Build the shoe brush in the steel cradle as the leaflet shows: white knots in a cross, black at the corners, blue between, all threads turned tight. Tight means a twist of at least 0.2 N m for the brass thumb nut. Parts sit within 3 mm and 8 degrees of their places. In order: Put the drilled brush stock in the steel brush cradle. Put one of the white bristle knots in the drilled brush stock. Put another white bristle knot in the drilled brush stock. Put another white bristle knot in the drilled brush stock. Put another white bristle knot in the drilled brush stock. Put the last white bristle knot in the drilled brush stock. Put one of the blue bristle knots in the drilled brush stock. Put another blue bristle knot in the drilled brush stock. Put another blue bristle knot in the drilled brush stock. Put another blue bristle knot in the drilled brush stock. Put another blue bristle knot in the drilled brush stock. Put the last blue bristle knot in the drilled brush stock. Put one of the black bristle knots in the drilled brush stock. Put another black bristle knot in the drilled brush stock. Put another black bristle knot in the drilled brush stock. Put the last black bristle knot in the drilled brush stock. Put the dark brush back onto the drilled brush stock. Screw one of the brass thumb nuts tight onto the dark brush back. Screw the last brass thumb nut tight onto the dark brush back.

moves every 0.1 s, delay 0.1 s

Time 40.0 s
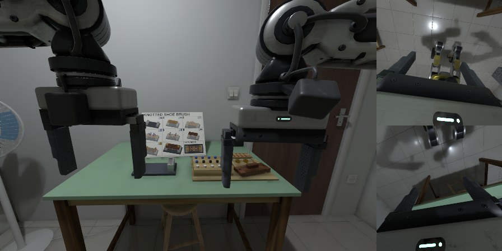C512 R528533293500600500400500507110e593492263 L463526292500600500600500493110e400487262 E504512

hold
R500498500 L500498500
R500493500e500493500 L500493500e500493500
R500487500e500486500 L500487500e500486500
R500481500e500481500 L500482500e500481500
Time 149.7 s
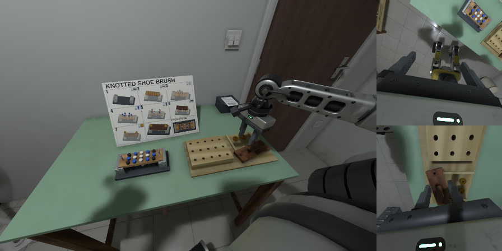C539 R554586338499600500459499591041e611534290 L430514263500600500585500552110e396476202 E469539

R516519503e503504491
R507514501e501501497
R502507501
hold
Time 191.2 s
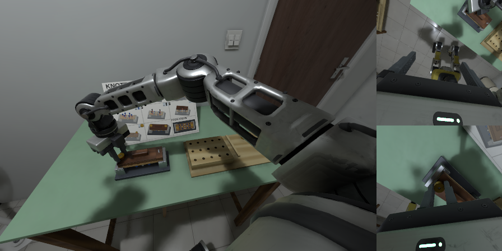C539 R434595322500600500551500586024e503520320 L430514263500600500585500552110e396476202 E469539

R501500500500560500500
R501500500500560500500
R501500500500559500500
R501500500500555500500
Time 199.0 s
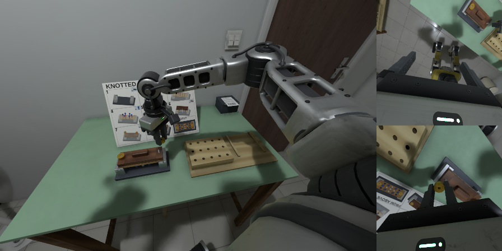C539 R470584332501600500458500409024e541517332 L430515263500600500585500552110e396476202 E469539

R493510498
R498506500
hold
hold
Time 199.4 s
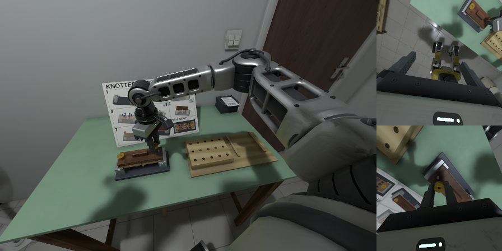C539 R465589330500600500469500405024e535520332 L430515263500600500585500552110e396476202 E469539

hold
hold
R506502498500491500500
R511505497500484500500
R509506498500488500500
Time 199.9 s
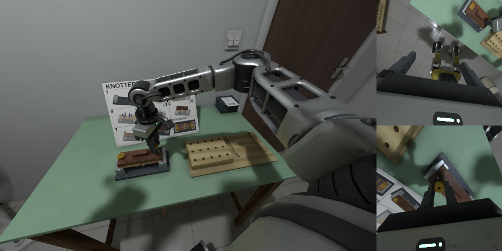C539 R466589330500600500474500403024e536520332 L430515263500600500585500552110e396476202 E469539

R503505499
R500505500
R500506500
hold
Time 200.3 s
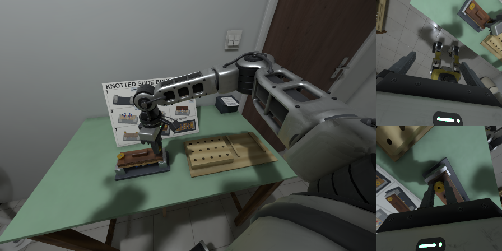C539 R468592329500600500485500401024e538521332 L430515263500600500585500552110e396476202 E469539

R500502500
hold
R500500500
hold
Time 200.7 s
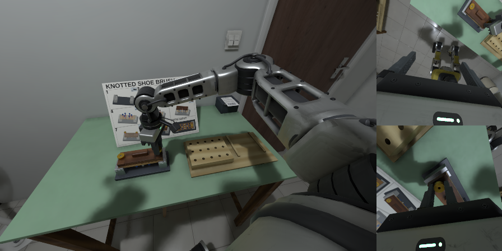C539 R468593329500600500484500401024e538522332 L430515263500600500585500552110e396476202 E469539

hold
R500501500
R500503500
R500504500
R500503500500504500500
R500502500500525500500e500498500
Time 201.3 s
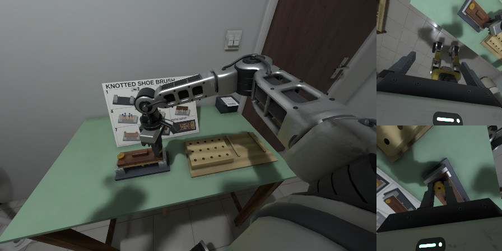C539 R468594329500600500484500401024e538522332 L430515263500600500585500552110e396476202 E469539

R500502500500547500500
R500502500500557500500e498495499
R500502501500559500500
R500502501500560500500
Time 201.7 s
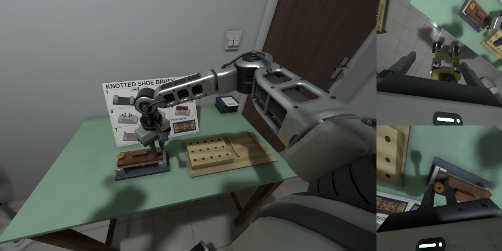C539 R468593329500600500425500434024e537520332 L430514263500600500585500552110e396475202 E469539

R500502501500560500500
R500502501500560500500
R500502501500560500500e500497500
R500502501500560500500
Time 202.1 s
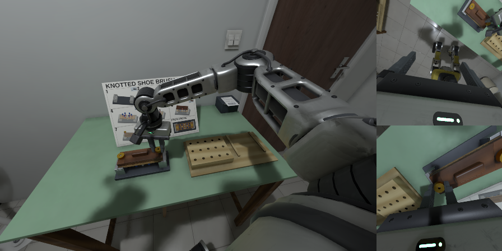C539 R468593329500600500400500507024e537520332 L430514263500600500585500552110e396476202 E469539

R500502501500560500500
R501502501500559500500e499495499
R501502501500559500500
R501502501500559500500
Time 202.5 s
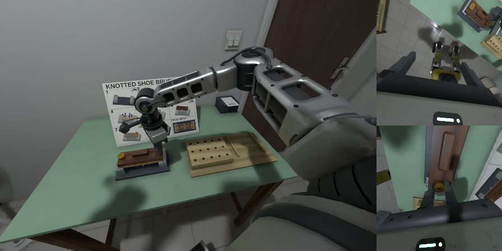C539 R468594329500600500453500588024e537518332 L430515263500600500585500552110e396476202 E469539

R501502500500559500500
R501502500500559500500
R501502500500559500500e498495499
R501502500500559499500
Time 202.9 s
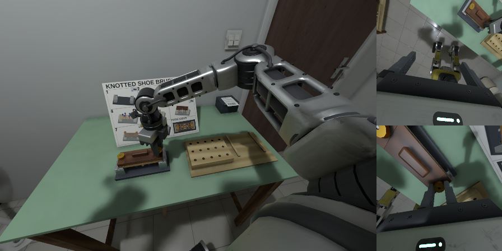C539 R468594329500600500529500596024e537517332 L430514263500600500585500552110e396476202 E469539

R501502500500559499500
R501502500500559500500
R501502500500559500500
R501502499500559500500e496492498
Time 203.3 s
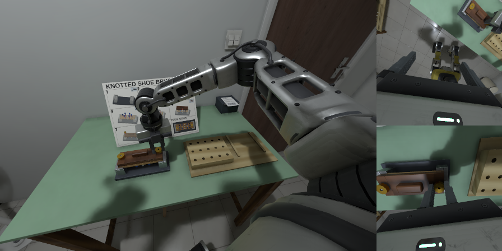C539 R468594329500600500596500526024e536515331 L430514263500600500585500552110e396476202 E469539

R501502499500559500500
R501502499499559500500
R501502499499559500500
R500502499499556500500
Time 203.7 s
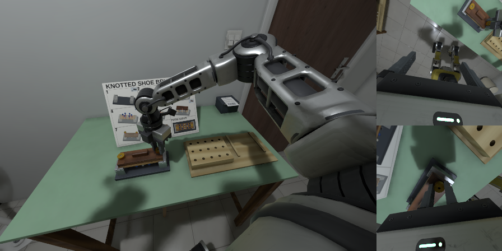C539 R468594329500600500581500441024e535512331 L430515263500600500585500552110e396476202 E469539

R500502499499549500510
R500502499500530500500
R500501500
hold
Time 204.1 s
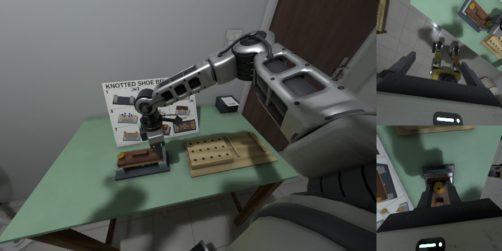C539 R468595329500600500535500406034e534511330 L430514263500600500585500552110e396476202 E469539

R500500500499500500500
R500500500
R500500500500500500500
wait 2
R500500500500475500500
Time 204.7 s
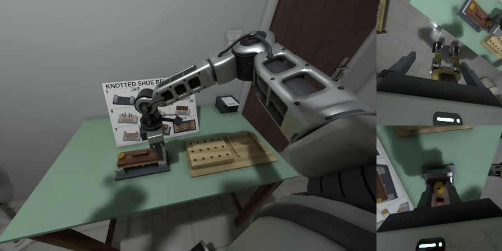C539 R468594329500600500535500406034e534511330 L430514263500600500585500552110e396476202 E469539

R500500501500450500500e501503501
R501500501500442500500
R500500500500441500500
R500500499500441500500
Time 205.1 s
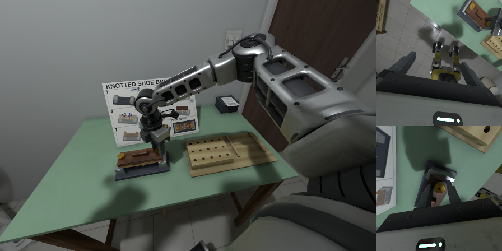C539 R468595329500600500574500433034e535512330 L430515263500600500585500552110e396476202 E469539

R500500500500441500500
R500501500500441500500e502504501
R500500501500441500500
R500500500500441500500
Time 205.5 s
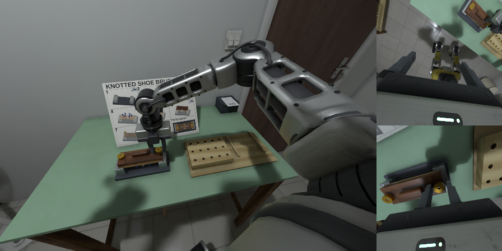C539 R468595329500600500599500516034e536515331 L430515263500600500585500552110e396476202 E469539

R500500500500441500500
R500500500500441500500e500501500
R500500500500441500500
R500500500500441501500
